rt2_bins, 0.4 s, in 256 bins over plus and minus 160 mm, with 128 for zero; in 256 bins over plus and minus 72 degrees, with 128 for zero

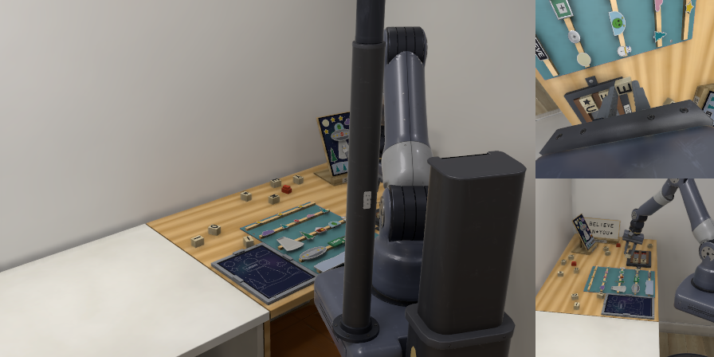R 549 -96 87, 17 10 -98, 84 50 20, 28. Base. Camera -1013 522 844, 90 -19 -39, -21 -98 -1

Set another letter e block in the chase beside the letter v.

0 123 64 119 131 126 122 209 128 128 128
